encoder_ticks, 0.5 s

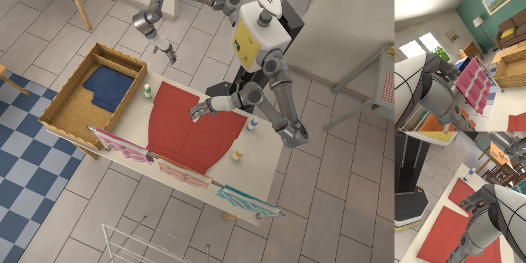R joints 81 56 -55 98 130 -90 -63, 570 -137 1103, 0 0 -100, -61 79 0, 104, tips 9 -10 133, 25 112 135, 6 113 135, -11 113 131. L joints 40 83 -5 133 65 -70 48, 588 332 1273, 46 -10 -88, -86 19 -47, 104, tips 9 10 133, 25 -112 135, 6 -113 135, -11 -113 131. Torso joints 709. Base. Camera 897 668 2218, -24 -26 -93, -89 45 10
2975,2686,1422,3159,3531,1028,1327,104,9,-10,133,25,112,135,6,113,135,-11,113,131,2508,2987,1997,3562,2783,1247,2597,104,9,10,133,25,-112,135,6,-113,135,-11,-113,131,709,0,0,2048

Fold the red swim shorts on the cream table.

2959,2684,1419,3163,3518,1035,1318,87,10,1,133,25,101,135,6,101,135,-11,102,131,2558,2936,1903,3507,2776,1257,2533,86,10,-1,134,25,-101,135,6,-101,135,-11,-102,131,709,0,0,2048
